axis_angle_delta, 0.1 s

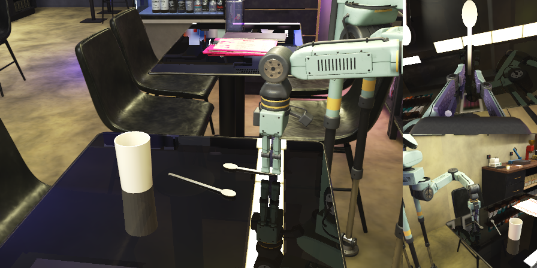R 600 -28 30, 0 0 -100, -91 -41 0, 20. Camera 1385 518 556, -64 -64 -42, -70 72 -3

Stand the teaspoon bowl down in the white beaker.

position: 0.0 0.0 -0.5; rotation: -0.56 -0.79 -0.25 0.1
